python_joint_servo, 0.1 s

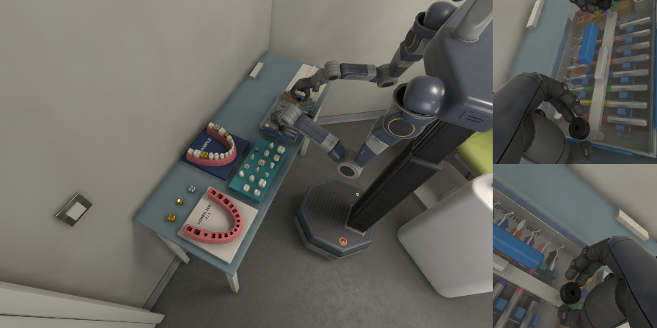R joints 65 26 -95 104 3 -71 41, 466 -153 75, -1 0 -100, 100 -6 -1, 30, tips 14 24 124, 24 70 125, 6 70 125, -10 41 66, -21 39 59. L joints -6 15 -1 91 27 -80 -47, 470 70 76, 0 1 -100, -57 82 1, 30, tips 15 -24 124, 24 -70 125, 7 -70 125, -10 -40 66, -21 -39 60. Torso joints 712. Base. Camera 253 869 1025, 24 -48 -84, -89 -45 0
right.servo_j([1.134, 0.459, -1.660, 1.809, 0.057, -1.245, 0.713])
right.gripper.move(0.030)
right.move_thumb(0.014, 0.024, 0.124)
right.move_index(0.024, 0.070, 0.125)
right.move_middle(0.006, 0.070, 0.125)
right.move_ring(-0.010, 0.041, 0.066)
right.move_little(-0.021, 0.039, 0.059)
left.servo_j([-0.108, 0.253, -0.010, 1.583, 0.473, -1.401, -0.827])
left.gripper.move(0.030)
left.move_thumb(0.015, -0.024, 0.124)
left.move_index(0.024, -0.070, 0.125)
left.move_middle(0.007, -0.070, 0.125)
left.move_ring(-0.010, -0.040, 0.066)
left.move_little(-0.021, -0.039, 0.060)
torso.move(0.712)
base.move(0.000, 0.000, 0.000)

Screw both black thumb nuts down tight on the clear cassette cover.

right.servo_j([1.196, 0.693, -1.739, 1.771, 0.512, -0.998, 0.288])
right.move_thumb(0.015, 0.024, 0.124)
right.move_middle(0.006, 0.069, 0.125)
right.move_ring(-0.010, 0.041, 0.065)
right.move_little(-0.021, 0.040, 0.059)
left.servo_j([-0.204, 0.156, -0.026, 1.692, 0.203, -1.237, -0.325])
left.gripper.move(0.031)
